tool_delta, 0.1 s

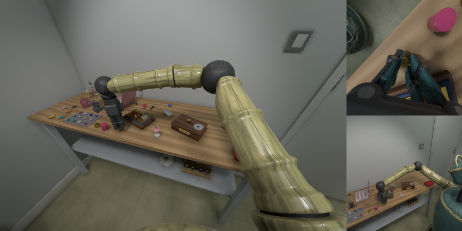R -309 422 512, 0 100 0, -24 0 97, 17. Head -2 35. Camera 468, 0 57 82, 100 0 0

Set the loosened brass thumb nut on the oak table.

R500501513500500515494
